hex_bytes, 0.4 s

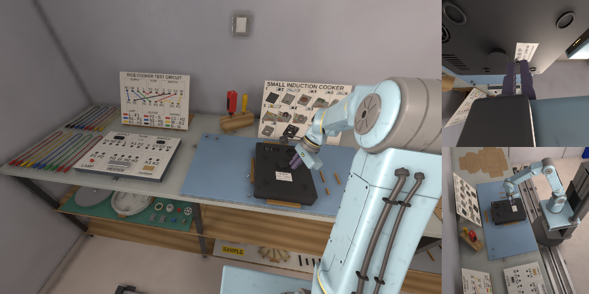R 277 483 444, -31 95 -3, 13 1 -99, 8. Base. Camera 599, 0 67 74, 100 0 0

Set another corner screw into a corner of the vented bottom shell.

917C407D77CEE095CEFFF800800800
